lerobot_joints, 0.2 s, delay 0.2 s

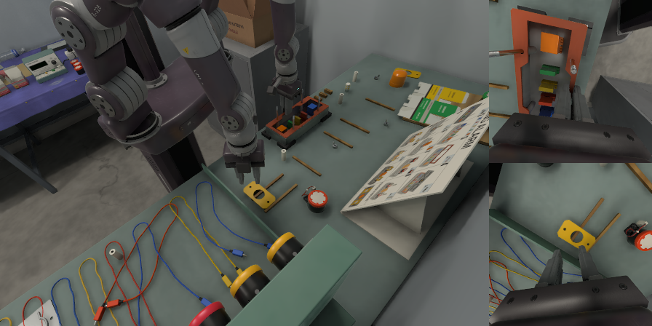R joints -9 14 35 111 1 19 73, 362 -139 101, 0 0 -100, 90 43 0, 33. L joints 7 16 41 118 1 5 61, 316 221 56, 0 0 -100, -94 34 0, 8. Torso joints 763. Base. Camera 605 -452 618, -41 51 -75, 86 49 -13
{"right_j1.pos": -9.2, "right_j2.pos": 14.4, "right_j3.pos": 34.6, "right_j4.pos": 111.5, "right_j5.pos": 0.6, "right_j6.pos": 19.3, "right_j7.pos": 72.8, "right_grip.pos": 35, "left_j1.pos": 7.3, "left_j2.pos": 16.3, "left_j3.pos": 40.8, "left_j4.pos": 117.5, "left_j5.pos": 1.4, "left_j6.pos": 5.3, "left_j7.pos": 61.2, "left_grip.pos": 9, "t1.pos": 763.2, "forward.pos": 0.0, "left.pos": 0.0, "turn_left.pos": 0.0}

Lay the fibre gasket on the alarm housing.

{"right_j1.pos": -9.2, "right_j2.pos": 14.5, "right_j3.pos": 34.6, "right_j4.pos": 111.4, "right_j5.pos": 0.6, "right_j6.pos": 19.4, "right_j7.pos": 72.8, "right_grip.pos": 35, "left_j1.pos": 7.2, "left_j2.pos": 16.6, "left_j3.pos": 40.8, "left_j4.pos": 117.4, "left_j5.pos": 0.8, "left_j6.pos": 5.1, "left_j7.pos": 61.9, "left_grip.pos": 24, "t1.pos": 762.8, "forward.pos": 0.0, "left.pos": 0.0, "turn_left.pos": 0.0}
